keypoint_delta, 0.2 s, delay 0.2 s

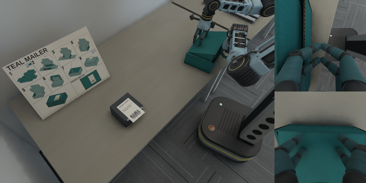R 364 756 920, -1 100 -2, 52 2 86, 75, tips 19 -45 131, 19 46 131, -19 47 131, -19 -46 131. L 511 794 827, 17 94 29, 85 1 -53, 0, tips 19 8 130, 19 -5 130, -19 -6 130, -19 7 130. Base. Camera 1619, -1 81 58, 100 1 0

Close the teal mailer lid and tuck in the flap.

R508515498495499494501502500t500500500i500500500m500497501r500500500 L513475490501500499501501499t500498499i500502499m500502499r500497499 B500500500
